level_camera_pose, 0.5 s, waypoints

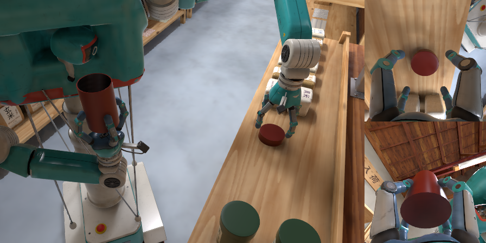R -165 376 439, 0 -100 1, -63 1 77, 60, tips 0 -39 123, 40 0 123, 0 35 122, -34 0 122. L 286 527 581, 0 100 0, -94 0 -34, 104, tips 0 58 123, 58 0 123, 0 -58 123, -58 0 123. Camera 599, 2 68 73, 100 -3 0
R459594360500400501437501577060t500500500i500500500m500500500r500500500 L571632395500600500406500466104t500500500i500500500m500500500r500500500

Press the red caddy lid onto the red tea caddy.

R459594360500400501437501577046t500526491i462500485m501464483r534500484 L573637396500600500406500466104m500499500
